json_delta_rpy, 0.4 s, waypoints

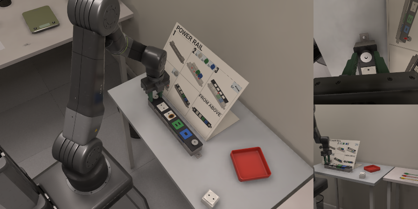R 468 73 62, 0 0 -100, 98 -22 0, 36. Camera -56 -481 1005, 42 44 -80, 72 -69 0

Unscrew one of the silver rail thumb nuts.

{"arm": {"position": {"x": 0.2, "y": -0.4, "z": -0.2}, "rotation": {"roll": -0.1, "pitch": 0.2, "yaw": -22.2}, "grip": 0.00}}
